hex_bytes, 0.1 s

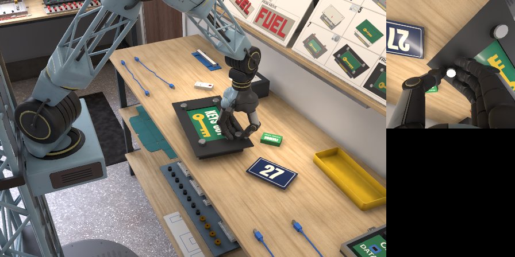R 141 790 1104, 0 100 0, -86 0 51, 22, tips 0 -22 176, 30 16 177, 0 23 179, -30 16 177. Camera 869, -1 57 82, 100 2 0

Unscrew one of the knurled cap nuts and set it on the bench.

800800800800801654F5A8007F480180080080080081E80D800800800
